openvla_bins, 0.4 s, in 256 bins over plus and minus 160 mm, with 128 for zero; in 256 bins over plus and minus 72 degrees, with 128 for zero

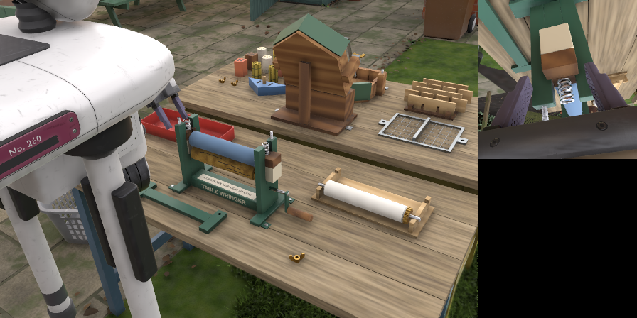R -195 -120 1412, 47 86 19, 58 -46 67, 64. Base. Camera 1636, -6 -84 -53

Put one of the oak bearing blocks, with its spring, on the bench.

139 148 135 127 128 129 147 128 128 128
